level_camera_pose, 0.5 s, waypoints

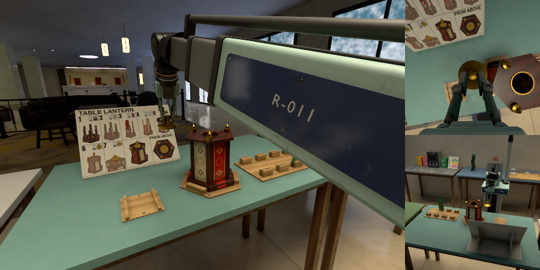R -125 102 652, -13 90 42, 96 1 27, 21. Camera 365, 0 26 97, 100 2 0
R469526413487590542596501527021

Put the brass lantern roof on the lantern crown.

R502525414488590542596500527012
